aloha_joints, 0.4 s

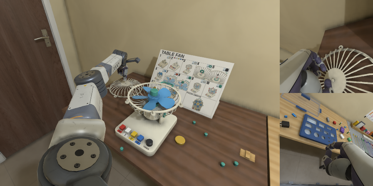R joints 117 110 -64 128 103 -102 19, 279 -451 282, 0 0 -100, 100 0 0, 0, tips 33 78 94, 29 110 121, 5 41 64, -10 38 59, -22 37 54. L joints 74 75 -64 33 67 -57 20, 461 864 69, 0 0 -100, -51 -86 0, 10, tips 17 -29 106, 18 -65 108, 6 -44 74, -10 -40 66, -21 -39 60. Torso joints 540. Base. Head 59 33. Camera 96 76 512, 44 72 -54, 85 -52 0
[1.287, 1.302, -1.123, 0.568, 1.178, -0.986, 0.345, 0.10, 0.017, -0.029, 0.106, 0.018, -0.065, 0.108, 0.006, -0.044, 0.074, -0.010, -0.040, 0.066, -0.021, -0.039, 0.060, 2.049, 1.928, -1.111, 2.227, 1.801, -1.774, 0.335, 0.00, 0.033, 0.078, 0.094, 0.029, 0.110, 0.121, 0.005, 0.041, 0.064, -0.010, 0.038, 0.059, -0.022, 0.037, 0.054, 0.540, 0.000, 0.000, 0.000, 1.022, 0.573]

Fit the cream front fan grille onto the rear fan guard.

[1.218, 1.302, -1.190, 0.562, 1.269, -0.902, 0.376, 0.11, 0.017, -0.029, 0.106, 0.018, -0.065, 0.108, 0.006, -0.044, 0.074, -0.010, -0.040, 0.066, -0.021, -0.039, 0.059, 2.049, 1.930, -1.112, 2.227, 1.800, -1.772, 0.333, 0.00, 0.033, 0.078, 0.094, 0.029, 0.110, 0.121, 0.005, 0.041, 0.064, -0.010, 0.038, 0.059, -0.022, 0.037, 0.054, 0.540, 0.000, 0.000, 0.000, 1.019, 0.573]
